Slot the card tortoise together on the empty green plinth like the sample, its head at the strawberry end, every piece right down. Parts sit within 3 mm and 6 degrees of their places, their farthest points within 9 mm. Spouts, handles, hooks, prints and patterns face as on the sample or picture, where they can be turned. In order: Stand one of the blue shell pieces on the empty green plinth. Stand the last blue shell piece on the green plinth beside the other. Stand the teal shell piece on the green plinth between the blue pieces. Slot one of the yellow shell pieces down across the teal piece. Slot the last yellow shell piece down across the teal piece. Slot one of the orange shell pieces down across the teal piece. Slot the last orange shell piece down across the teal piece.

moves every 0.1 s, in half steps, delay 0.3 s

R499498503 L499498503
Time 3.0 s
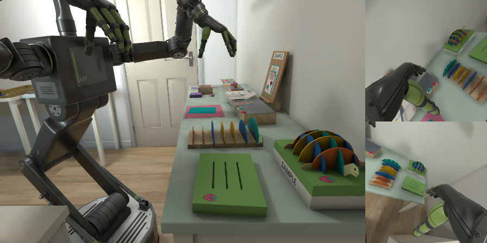C519 R456498379500600500593500462096t515488623i521606624m504606625r487607622l472604602e382483343 L529507451500600500407500538096t515512623i521394624m504394625r487393622l472396602e493498525

hold
Ri501500500r500489501l500498501
Ri502500500m501500500r500458494l502476507
Rm502500500r502436467l506446496
Rm502500500r503447447l507438468
Ri501500500r502475452l504461454
Rl501487464
Rl501500483
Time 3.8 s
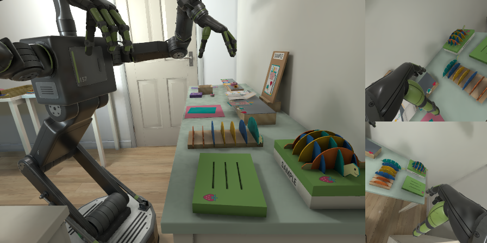C519 R456498379499600500593500462096t515488623i523605624m505606625r488552605l476565606e382483343 L529507451500600500407500538096t515512623i521394624m504394625r487393622l472396602e493498525

Rr500500498l501500495
Rl501500496 B500500505
B499502518
B498503536
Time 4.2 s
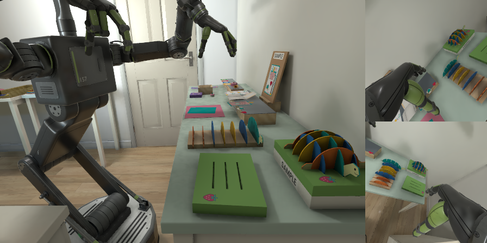C519 R456498379499600500593500462096t515488623i524605624m506606625r490540567l478539562e382483343 L529507451500600500407500538096t515512623i521394624m504394625r487393622l472396602e493498525

B498505552
B498505562
B497506565
B497505562
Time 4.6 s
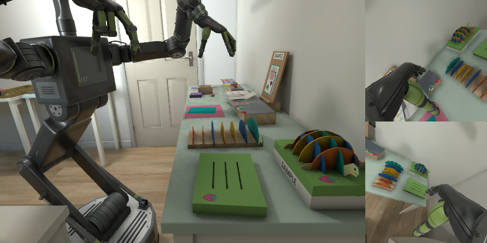C519 R462498385500600500595500469096t515488623i524605624m506606625r490540567l479539560e395483345 L530507462500600500405500531096t515512623i521394624m504394625r487393622l472396602e487498536

B498505555
B499504542
B499502525
hold
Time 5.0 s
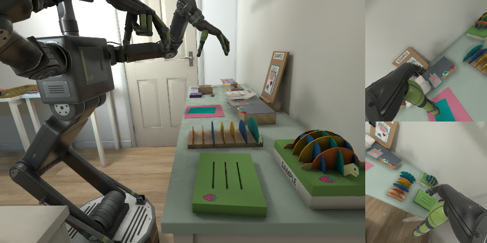C519 R478498405499600500599501488096t515488623i524605624m506606625r490540567l479539560e418483351 L530508493499600500401500512096t515512623i521394624m504394625r487393622l472396602e474498557

hold
hold
hold
hold
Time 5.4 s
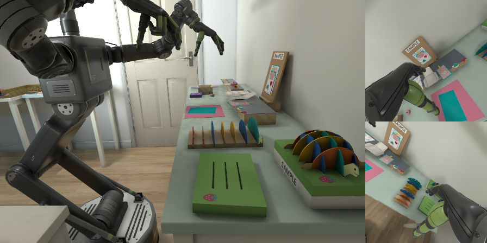C519 R482498412499600500600501494096t515488623i524605624m506606625r490540567l479539560e423483354 L528507503500600500400500506096t515512623i521394624m504394625r487393622l472396602e470498561

R506502504t500503501i500496501m500496500
R515508504t500512501i500485501m500488500
R531520505m500488500
R545528505499500498500t500513500i500489500m500488500
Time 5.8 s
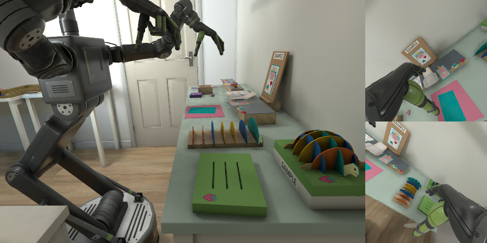C519 R482498411500600500600500494096t515488623i524605624m506606625r490540567l479539560e423483353 L528507503500600500400500506096t515512623i521394624m504394625r487393622l472396602e470498561

R562540509500500496500t500511500i500489500m500488500
R573546510t500513500i500488500m500488500
R579552509500500496500t500514500i500489500m500488500
R581554508499500494500t500512500i500488500m500488500
